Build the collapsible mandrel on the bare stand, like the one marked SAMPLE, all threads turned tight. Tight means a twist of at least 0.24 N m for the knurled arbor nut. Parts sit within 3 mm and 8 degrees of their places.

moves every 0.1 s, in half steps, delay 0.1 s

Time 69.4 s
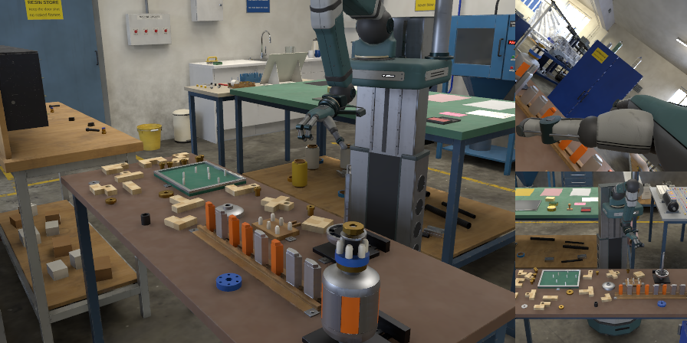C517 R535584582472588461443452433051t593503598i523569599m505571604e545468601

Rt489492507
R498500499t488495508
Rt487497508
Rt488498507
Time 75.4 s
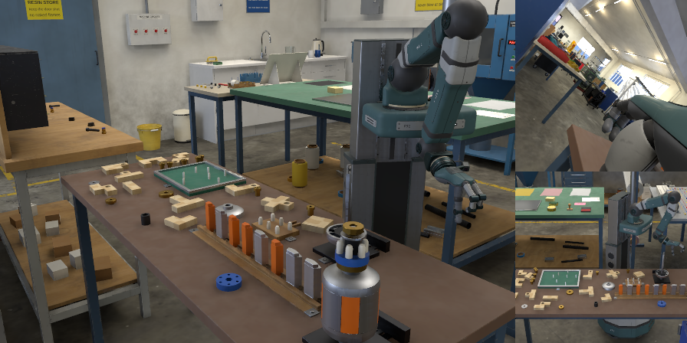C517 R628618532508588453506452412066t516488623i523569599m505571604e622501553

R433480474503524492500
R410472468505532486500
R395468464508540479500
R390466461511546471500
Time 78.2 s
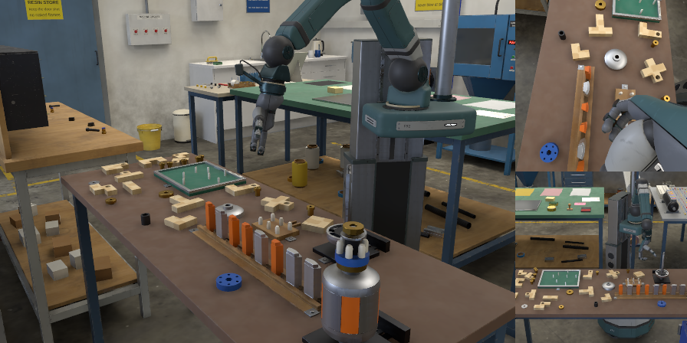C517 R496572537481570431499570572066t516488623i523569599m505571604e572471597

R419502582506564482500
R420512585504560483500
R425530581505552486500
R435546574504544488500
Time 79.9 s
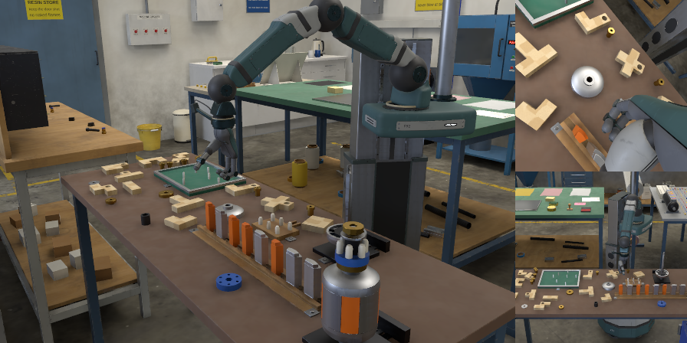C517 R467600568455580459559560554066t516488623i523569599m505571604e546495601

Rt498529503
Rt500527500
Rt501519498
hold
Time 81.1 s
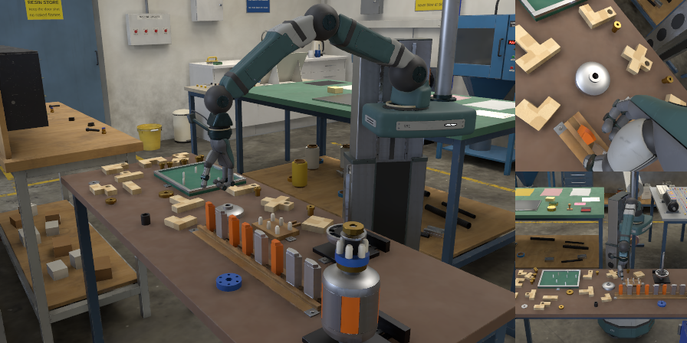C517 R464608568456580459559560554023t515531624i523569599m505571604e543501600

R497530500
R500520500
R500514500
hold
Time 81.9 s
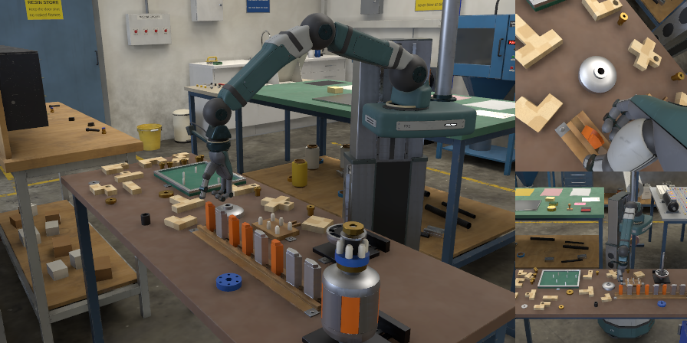C517 R463615567455580459559560554023t515531624i523569599m505571604e540507599

R500534500
R500528500
R500524500
R498516499
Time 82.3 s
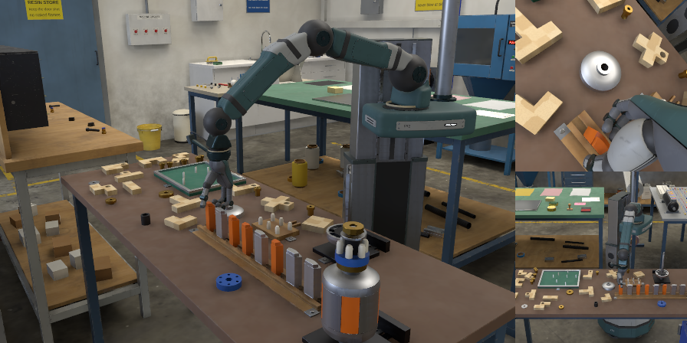C517 R463622567456580459559560554023t515531624i523569599m505571604e538511598

R497510498
hold
R500502497
hold
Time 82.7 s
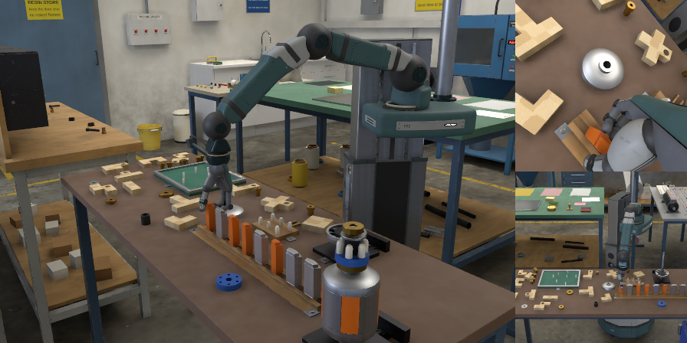C517 R462624567456580459559560554023t515531624i523569599m505571604e538513598

R500500500
hold
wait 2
Rt502516497
hold
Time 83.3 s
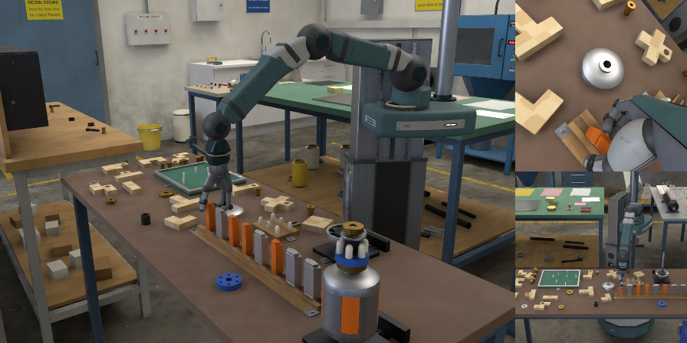C517 R462624567455580459559560554023t515532624i523569599m505571604e538514598

hold
Rt501509498
Rt501512496
Rt501516494
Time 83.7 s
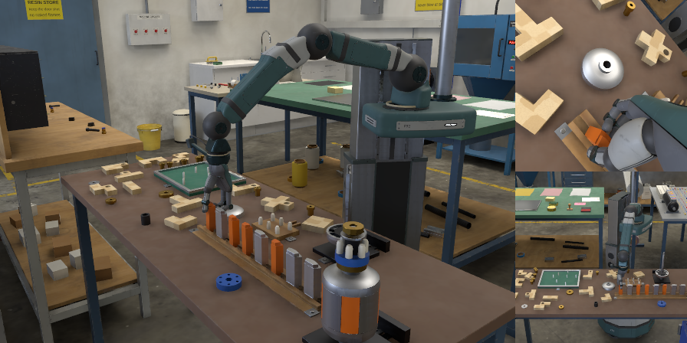C517 R462624567456580459559560554012t517543623i523570599m505572604e538513598

Rt501519492
Rt501519491
hold
hold
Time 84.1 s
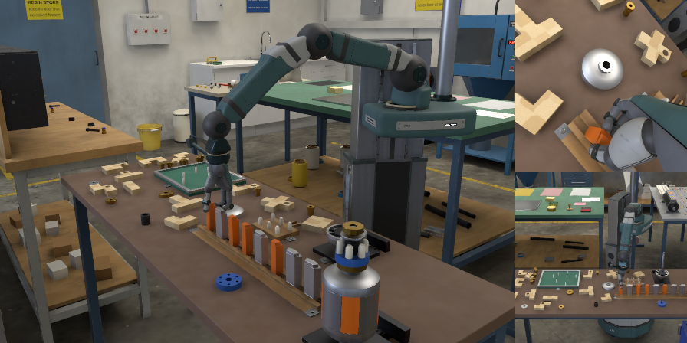C517 R462623567456580459559560554011t516546622i523572599m505574604e538513598

R498490499
R498474499
R498448499499498502500
R503424500500494500500
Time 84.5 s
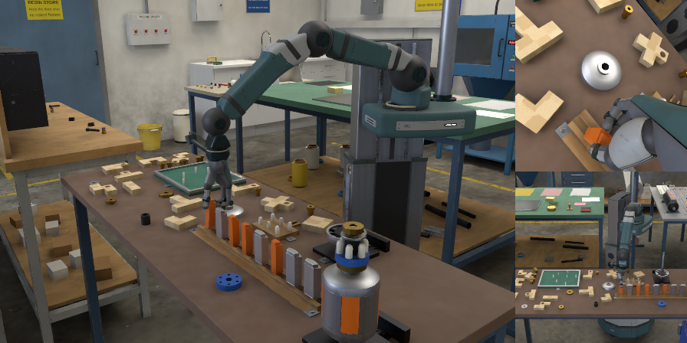C517 R462620567456580459559560554011t516547622i523572599m505574605e538512598

R508402499500480500500
R512392497500468500500
R523404492500458500500
R535430486500452500500
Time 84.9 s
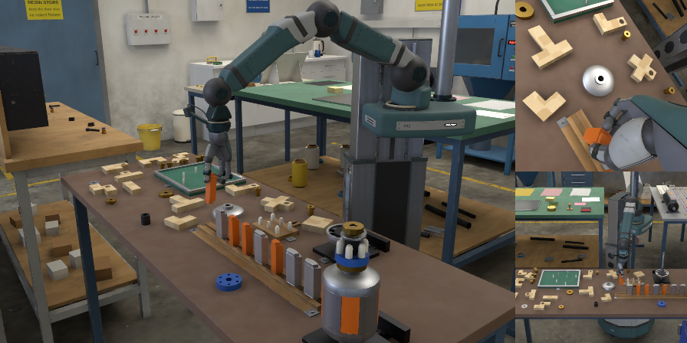C517 R464599566463580452549561563011t516547622i523572599m505574605e544499600

R550460479500444500500
R563482474501440498500
R571492470501436498500
R575496467500434500500
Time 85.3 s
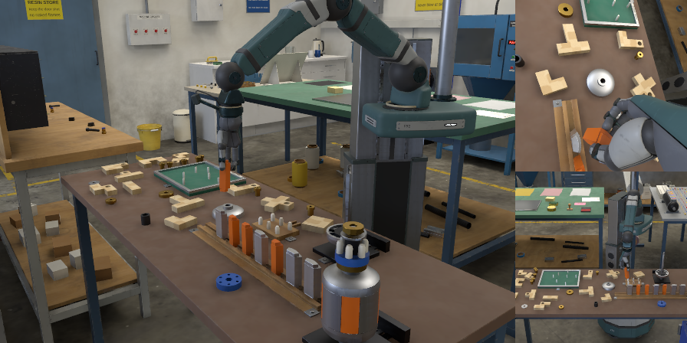C517 R477591561486580441519560578011t516547622i523572599m505574605e551488601

R575496467500432500500
R575496467500432500500
R574494469501432498500
R572494468501432498500
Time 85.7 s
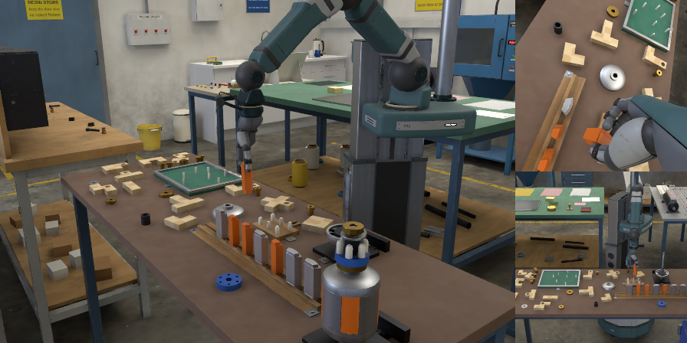C517 R494591554515580442479560577011t516547622i523572599m505574605e558481599

R570496467500432500500
R570496467500432500500
R572494468500432500500
R570494467500432500500
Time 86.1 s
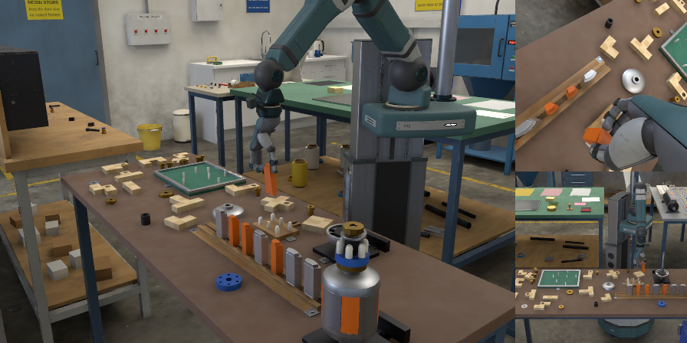C517 R510590547542580457444560557011t516547622i523572599m505574605e564477596

R573496466500432500500
R576496463500434500500
R574502465500442500500
R569512468500454500500
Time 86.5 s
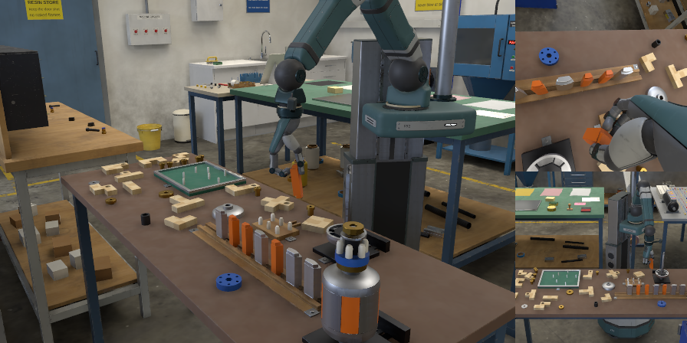C517 R527589540557580482424560524011t516547622i523572599m505574605e571474593

R551538477500468500500
R532564486501482498500
R517570493501492498500
R511560495500496500500
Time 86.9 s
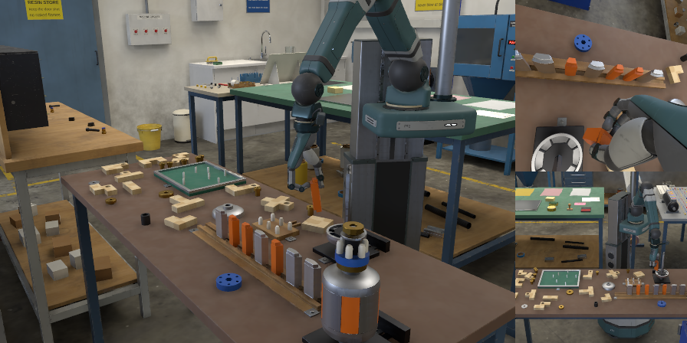C517 R537599537560580495421560508011t516547622i523572599m505574605e573476588

R511542498
R516524499499498502500
R514510498
R511504498500498500500
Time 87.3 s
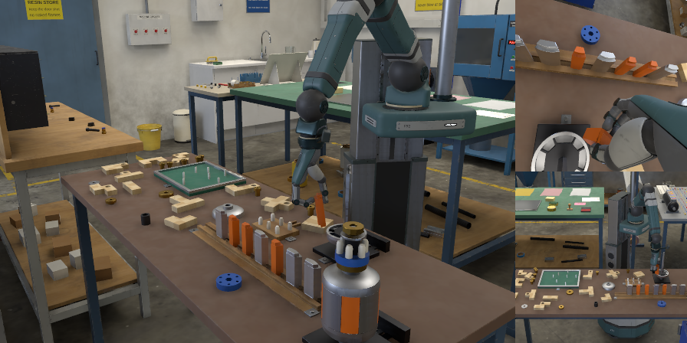C517 R540607536560580496420560506011t516547622i523572599m505574605e571481583

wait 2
R500500500
hold
R502500501500502500500
R506500499500510500500
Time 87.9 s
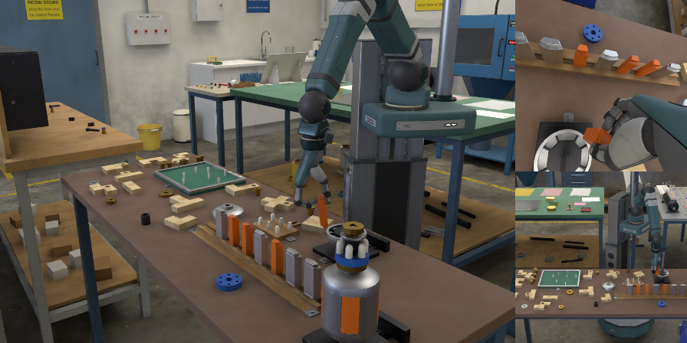C517 R541607536560580496420560505011t516547622i523572599m505574605e571481583

R511502498500518500500
R513504499
R510504500
R508504499
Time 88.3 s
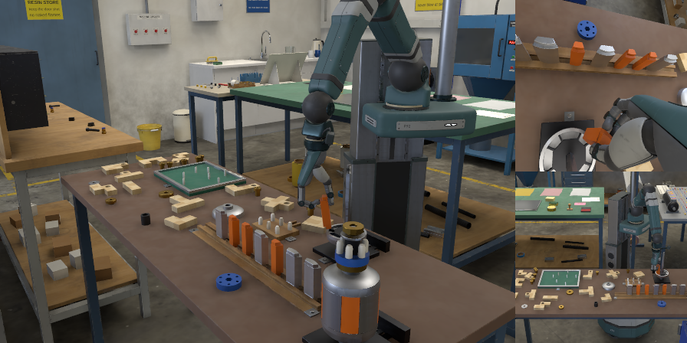C517 R543608535560580491421560512011t516547622i523572599m505574605e572480583

R508504499500498500500
R507502497
R506502499
R503504500
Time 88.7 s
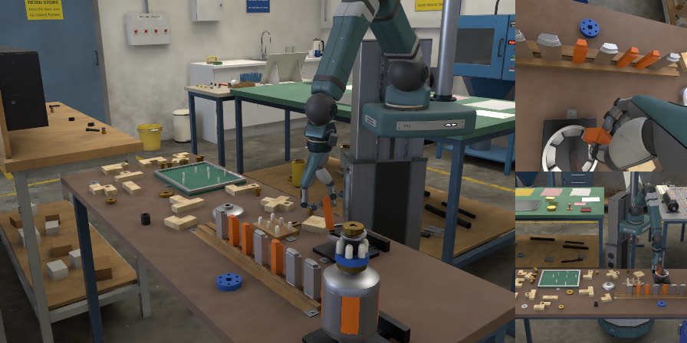C517 R544608535560580492421560511011t516547622i523572599m505574605e573480582

hold
R500504500
hold
R500502500
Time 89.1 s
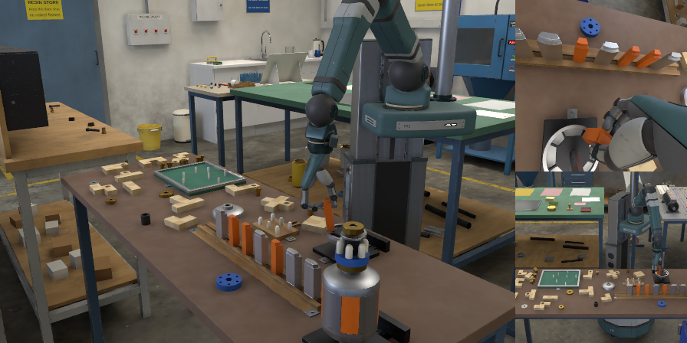C517 R545609535560580492421560511011t516547622i523572599m505574605e572481582

R497502500
R497504500
hold
hold
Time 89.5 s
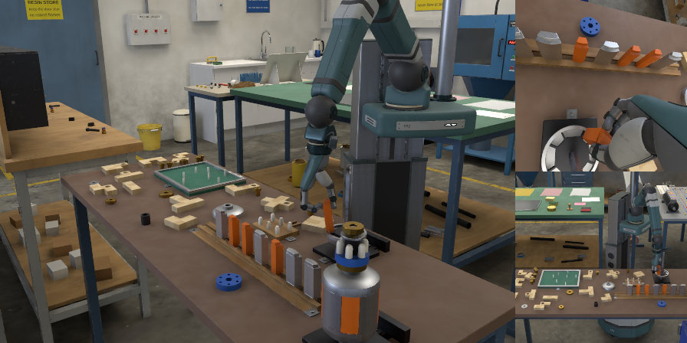C517 R544610535560580492421560511011t516547622i523572599m505574605e572481582

hold
R504504501500498500500
R508506499
R511506498500498500500
R508504499
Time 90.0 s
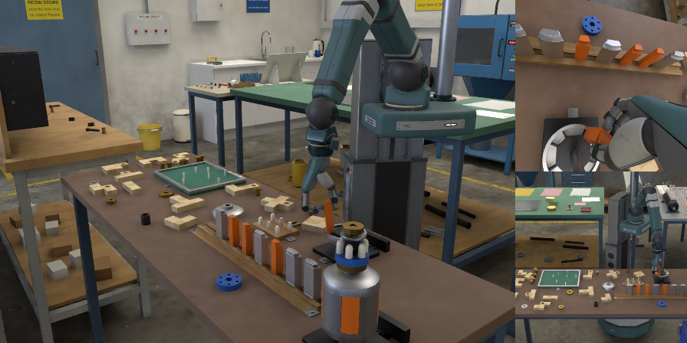C517 R545611535560580492421560510011t516547622i523572599m505574604e572482581

R506502499500498500500
hold
hold
Rt501500500
Rt500489503i500499500m500499500
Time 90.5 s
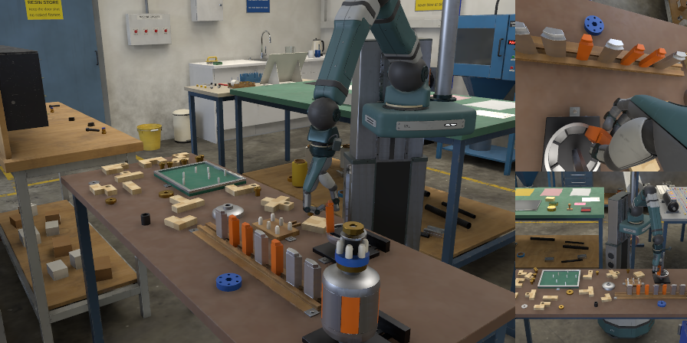C517 R546611535560580493421560509011t516547622i523571598m505574604e572482581

Rt499476505
Rt499475504i500501500m500501500
Rt499489501
Rt498491501
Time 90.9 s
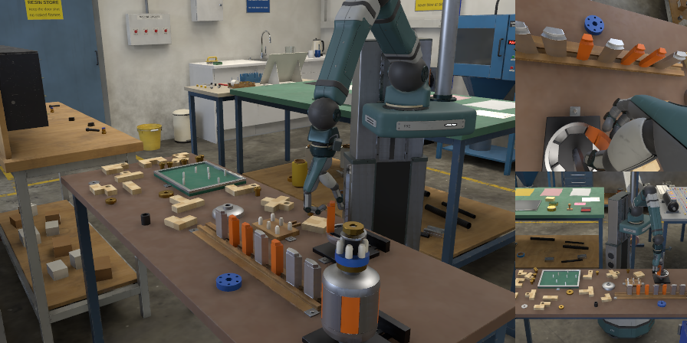C517 R546611535560580493421560510022t516534625i523571599m505573604e572482581

Rt497495500
R504500501t496498500
Rt496501500
Rt497504500
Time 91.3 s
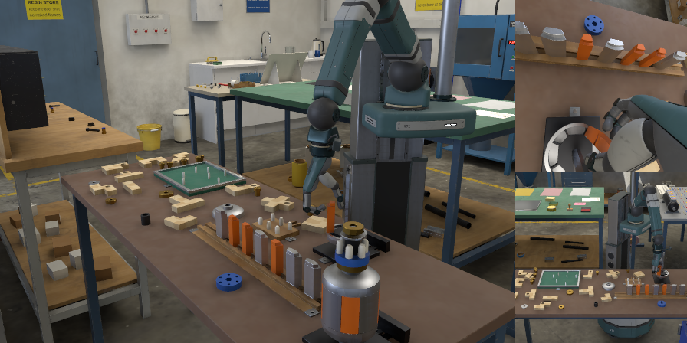C517 R546611535560580493421560510024t514534625i523571599m505574604e572482581

Rt499506499
Rt501506499
Rt502501500
Rt502498501
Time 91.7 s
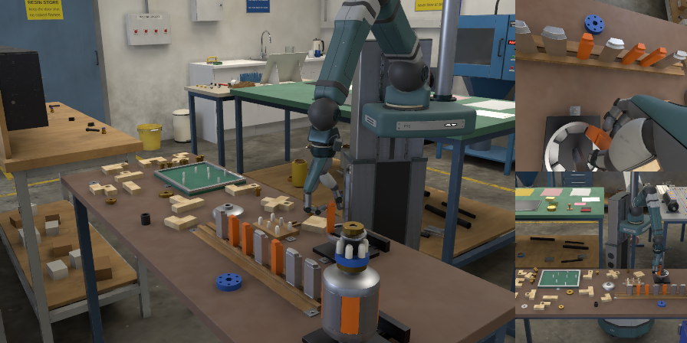C517 R546611535560580493421560510018t513540624i523571599m505574604e572482581

R500498500
R500490500t501498500
R497478500
R497460500
R494452501500496500500
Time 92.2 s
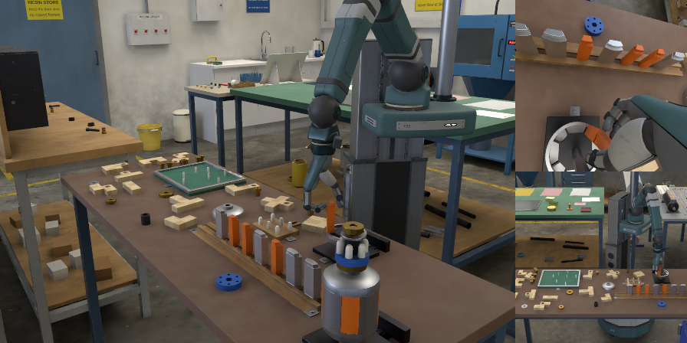C517 R546609535560580493421560510020t515537624i523571599m505574604e573480582

R484460501500484500500
R473474503500470500500
R465488504500452500500
R465498507500438500500
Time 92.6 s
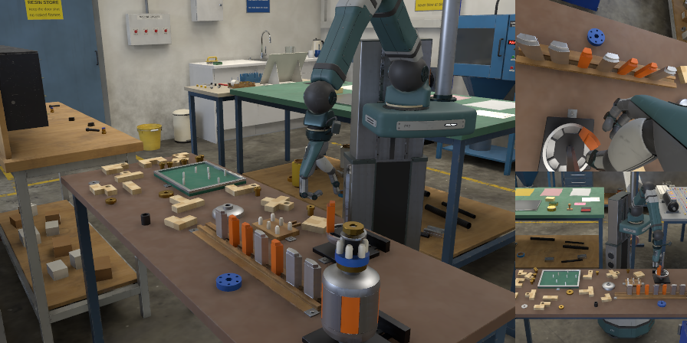C517 R543601536560580499420560500020t515537624i523571599m505574604e574477585

R469500510500432500500
R471502509500432500500
R471502509500432500500
R471502509500432500500
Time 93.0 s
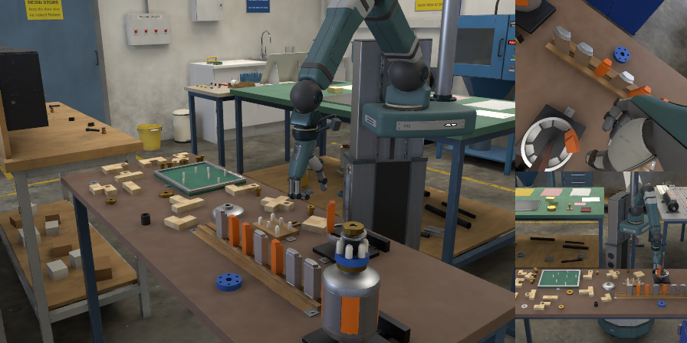C517 R536601538553580527429560464020t515537624i523571599m505574604e570480584

R470504508500432500500
R468504507500432500500
R469504505500432500500
R468504504500430500500
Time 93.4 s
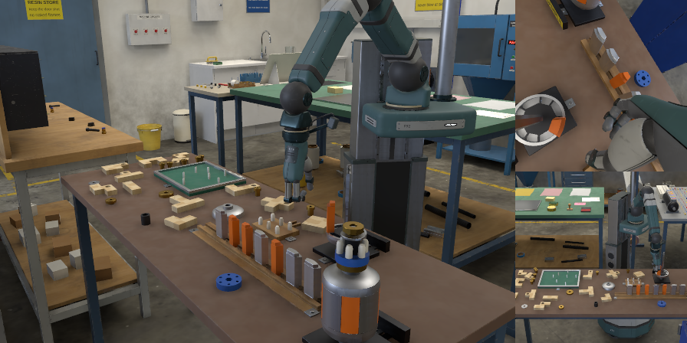C517 R528601541534580550456560434020t515537624i523571599m505574604e567483583

R466504503500430500500
R466504500500432500500
R467504498500432500500
R467504498500432500500
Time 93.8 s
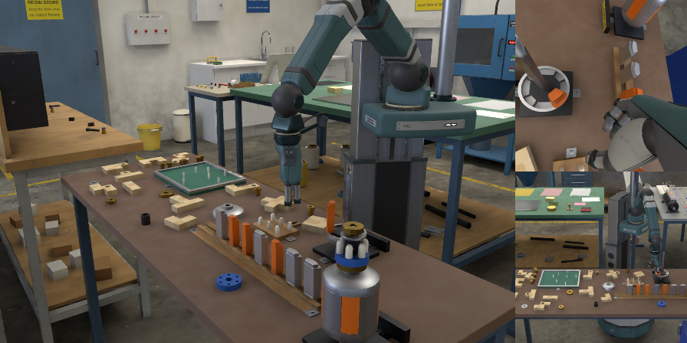C517 R520602542505580560494560420020t515537624i523571599m505574604e565487582

R468504497500432500500
R466504496500430500500
R467506494500430500500
R467504491499432502500
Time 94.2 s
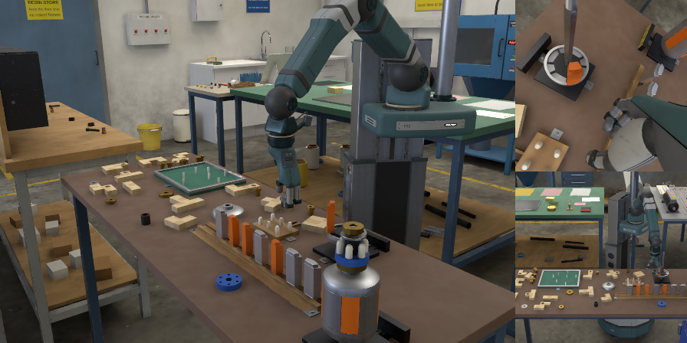C517 R512603541475580555534560428020t515537624i523571599m505574604e562490581

R470506491500432500500
R471506489500432500500
R472506487500432500500
R473506486500430500500
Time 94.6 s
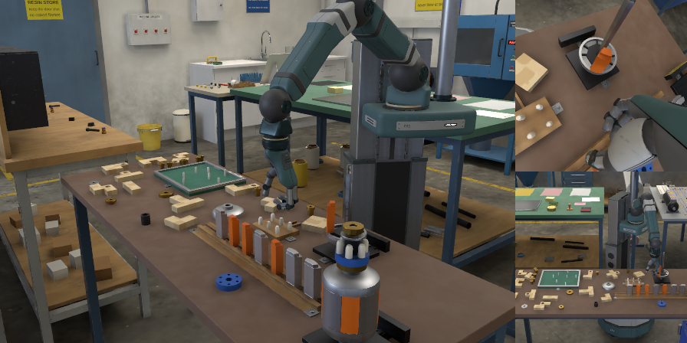C517 R504604538451580536564560453020t515537624i523571599m505574604e561493580

R473506486500430500500
R476506485499432502500
R478508487499432502500
R476508485500432500500
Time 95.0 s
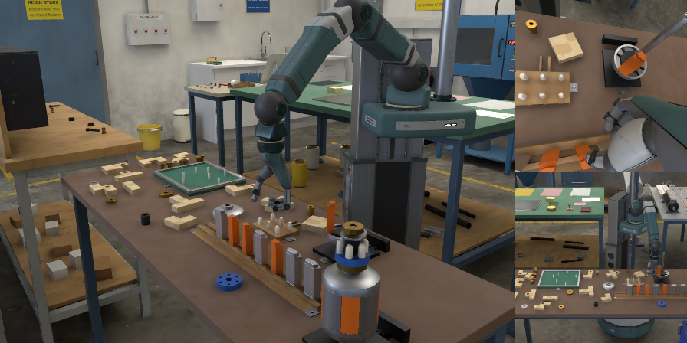C517 R498606534440580507579560490020t515537624i523571599m505574604e559496579

R474510484500432500500
R474514484500434500500
R477518488500448500500
R477520491500464500500
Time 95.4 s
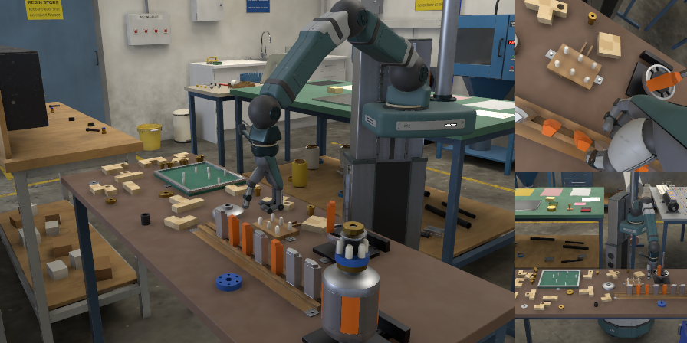C517 R493608530444580478574560530020t515537624i523571599m505574604e557499579

R483524496500480500500
R490524497499492502500
R497518498
R500512500500500500500
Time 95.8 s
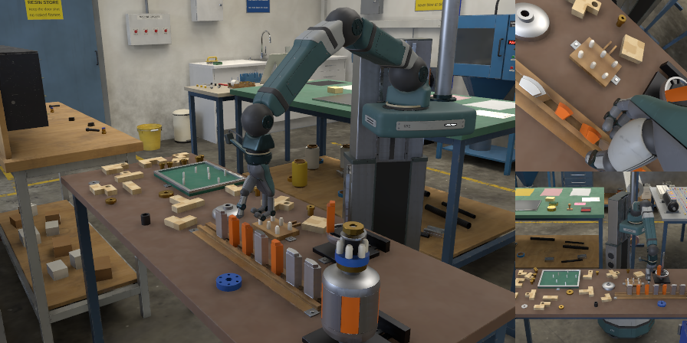C517 R489613528449580468568560542020t515537624i523571599m505574604e554504578

hold
hold
R500500500
hold
R500502500
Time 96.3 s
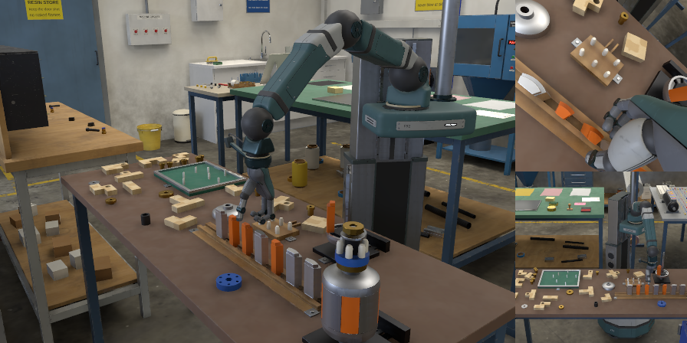C517 R489615528449580468568560542020t515537624i523571599m505574604e554506578

R500514500
R500528500
R501532498
R500530500
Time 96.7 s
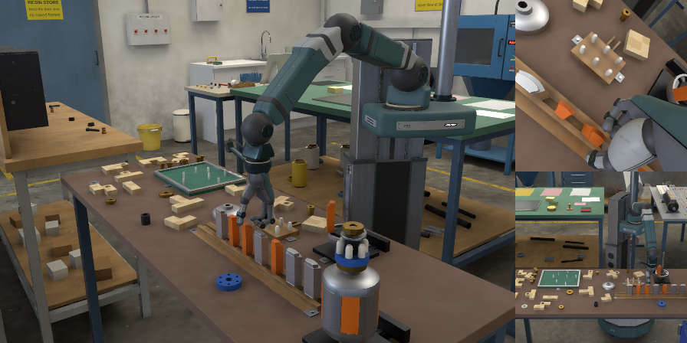C517 R489619528449580468568560542020t515537624i523571599m505574604e553508577

R500522500
R500516500
R498510499
R497504498
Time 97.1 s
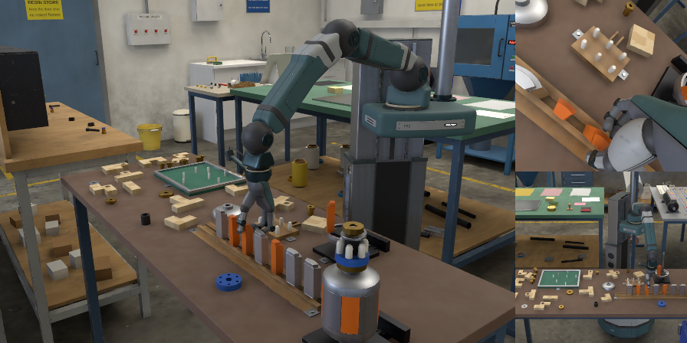C517 R489623528449580468568560542020t515537624i523571599m505574604e552511576

hold
R498500499
hold
hold
Rt502510497
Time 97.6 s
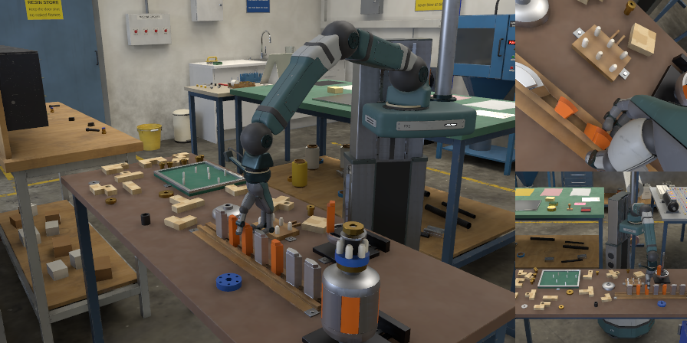C517 R489624528449580468568560542020t515537624i523571599m505574604e552512576

Rt502514496
Rt502512496
Rt501509497
Rt502512495
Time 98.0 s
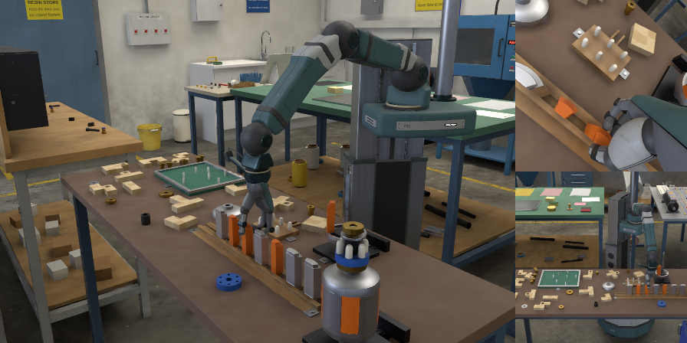C517 R489623528449580468568560542012t517546622i523572599m505574604e552512576

Rt503516493
Rt503518491
hold
Rt503517492
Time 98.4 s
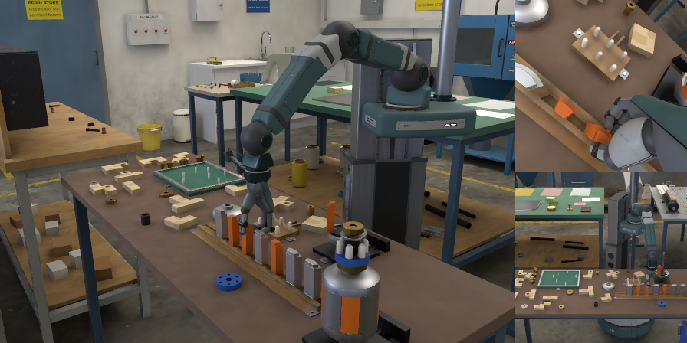C517 R489623528449580468568560542011t517549621i523574598m505576604e552512576

Rt503517491
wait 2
R499490502
R500476500
R502456501499502502500
